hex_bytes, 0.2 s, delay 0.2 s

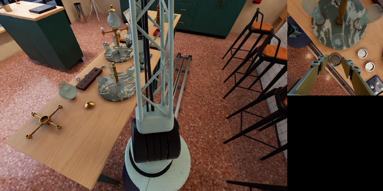R -32 586 751, 0 100 1, -37 -1 93, 57. Base. Camera 727, 0 78 62, 100 0 0

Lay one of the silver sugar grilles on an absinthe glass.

98B80C6B9800800800B28800800800
